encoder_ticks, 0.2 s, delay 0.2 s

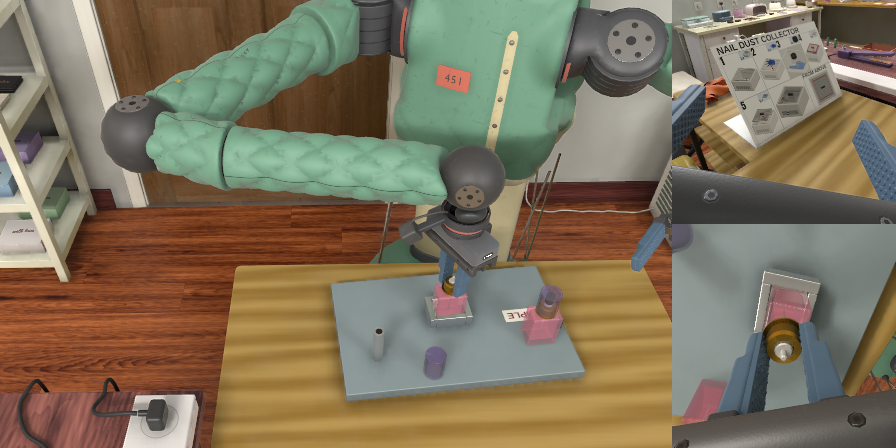R joints 90 26 -87 124 -89 93 136, 550 55 99, 0 -1 -100, -63 -78 1, 24. L joints 47 89 -41 143 18 -32 -120, 637 329 302, 92 -38 -7, -39 -88 -29, 110. Torso joints 467. Camera 1243 114 841, -69 -25 -68, -33 94 -1
3071,2343,1059,3454,1040,3104,3600,24,2579,3064,1582,3673,2251,1687,677,110,467

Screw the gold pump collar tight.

3072,2344,1057,3454,1040,3101,3947,36,2578,3065,1582,3673,2249,1687,679,110,467
